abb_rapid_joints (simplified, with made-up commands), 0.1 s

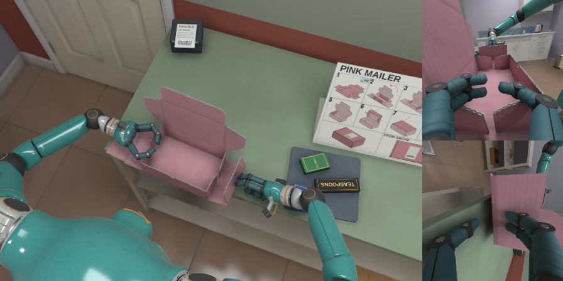R joints 43 79 -49 97 146 -51 -97, 431 -230 44, 7 87 -50, 3 50 87, 45, tips 0 -32 145, 12 30 146, -12 30 146. L joints 41 50 -34 89 140 -60 -10, 449 77 83, -5 -99 -11, -99 6 -13, 17, tips 0 17 129, 12 -16 130, -12 -16 130. Torso joints 448. Base. Camera 10 -302 1232, 41 17 -90, 35 -94 -2
T_ROB_R: MoveAbsJ [42.9,79.3,-49.4,97.2,146.5,-51.1,-96.7], v10, fine, tool0;
T_ROB_R: g_MoveTo 44.8;
T_ROB_R: Set_thumb [0.0,-31.8,145.3];
T_ROB_R: Set_index [11.5,30.1,146.2];
T_ROB_R: Set_middle [-11.5,30.1,146.1];
T_ROB_L: MoveAbsJ [41.1,49.6,-34.4,89.5,139.5,-59.5,-9.7], v10, fine, tool0;
T_ROB_L: g_MoveTo 16.6;
T_ROB_L: Set_thumb [0.0,17.5,129.0];
T_ROB_L: Set_index [11.5,-16.3,130.2];
T_ROB_L: Set_middle [-11.5,-16.1,130.5];
Set_torso [448.3];
Set_base [0.0,0.0,0.0];

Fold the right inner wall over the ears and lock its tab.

T_ROB_R: MoveAbsJ [39.2,74.6,-42.4,98.4,143.2,-51.1,-93.2], v300, fine, tool0;
T_ROB_R: g_MoveTo 45.2;
T_ROB_R: Set_thumb [0.0,-31.8,145.4];
T_ROB_R: Set_index [11.5,30.6,146.3];
T_ROB_R: Set_middle [-11.5,31.2,147.2];
T_ROB_L: MoveAbsJ [40.2,48.4,-34.3,87.7,139.6,-60.5,-12.0], v150, fine, tool0;
T_ROB_L: g_MoveTo 18.7;
T_ROB_L: Set_thumb [0.0,20.0,129.6];
T_ROB_L: Set_index [11.5,-16.4,130.2];
T_ROB_L: Set_middle [-11.5,-16.1,131.5];
Set_base [0.1,-0.1,0.0];
